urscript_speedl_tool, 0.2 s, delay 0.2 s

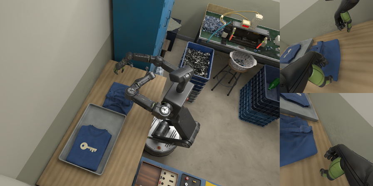R -67 1563 1229, -1 100 0, -91 -1 -42, 40, tips 15 19 124, 21 74 125, 4 75 125, -13 75 121, -28 77 110. L 123 1570 1089, -4 99 14, 98 1 21, 40, tips 15 -20 124, 21 -74 126, 4 -74 125, -13 -75 122, -28 -77 109. Base. Camera 2490, 8 84 53, 100 -9 0

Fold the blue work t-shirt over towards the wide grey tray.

speedl(in_tool([0.000, 0.000, 0.000, 0.00, 0.00, 0.00]), a=5) # right
rq_move(148) # right
set_thumb([0.000, 0.000, 0.000]) # right
set_index([0.000, 0.000, 0.000]) # right
set_middle([0.000, 0.000, 0.000]) # right
set_ring([0.000, 0.000, 0.000]) # right
set_little([0.000, 0.000, 0.000]) # right
speedl(in_tool([0.000, 0.000, 0.000, 0.00, 0.00, 0.00]), a=5) # left
rq_move(151) # left
set_thumb([0.000, 0.000, 0.000]) # left
set_index([0.000, 0.000, 0.000]) # left
set_middle([0.000, 0.000, 0.000]) # left
set_ring([0.000, 0.000, 0.000]) # left
set_little([0.000, 0.000, 0.000]) # left
set_base([-0.007, -0.198, 0.48])
